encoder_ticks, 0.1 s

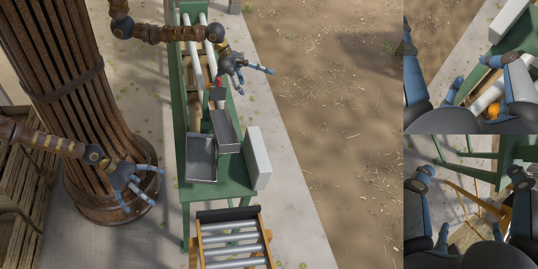R joints 92 28 -145 77 -22 -20 95, 497 -132 13, 59 28 -75, 80 -34 50, 195, tips 0 -110 179, 110 0 179, 0 109 179, -109 0 179. L joints 15 -7 8 110 4 -72 102, 589 448 271, 49 16 -86, 54 -83 15, 63, tips 0 41 178, 146 0 158, 0 -41 179, -146 1 158. Torso joints 651. Camera 1063 -503 1221, -36 50 -78, 79 62 3
3096,2370,393,2923,1794,1823,3132,195,0,-110,179,110,0,179,0,109,179,-109,0,179,2218,1974,2141,3297,2090,1225,3212,63,0,41,178,146,0,158,0,-41,179,-146,1,158,651

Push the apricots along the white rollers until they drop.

3095,2370,393,2922,1794,1823,3132,195,0,-110,179,110,0,179,0,109,179,-109,0,179,2230,1959,2157,3309,2087,1225,3192,62,0,41,178,146,0,157,0,-41,179,-146,0,157,651
